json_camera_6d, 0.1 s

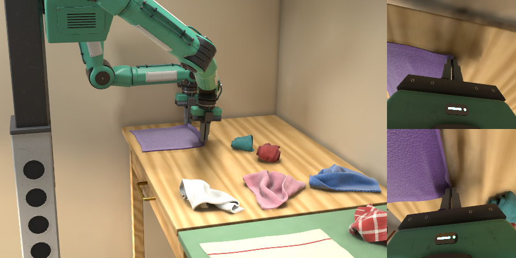R 39 35 2162, -8 96 26, 96 0 27, 4. L -23 -30 2372, -6 96 28, 96 -2 27, 4. Base. Camera 846, 0 -95 -30
{"right": {"position": [0.039, 0.035, 2.162], "rotation": [-0.262, -0.269, 0.927, 0.962, 0.002, 0.272], "gripper": 0.004}, "left": {"position": [-0.023, -0.030, 2.372], "rotation": [-0.269, -0.281, 0.921, 0.961, -0.020, 0.275], "gripper": 0.004}, "base": [0.000, 0.000, 0.000]}

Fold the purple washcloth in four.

{"right": {"position": [0.031, 0.019, 2.155], "rotation": [-0.261, -0.269, 0.927, 0.964, -0.013, 0.267], "gripper": 0.002}, "left": {"position": [-0.033, -0.046, 2.364], "rotation": [-0.269, -0.284, 0.920, 0.962, -0.034, 0.271], "gripper": 0.005}, "base": [0.000, 0.000, 0.000]}
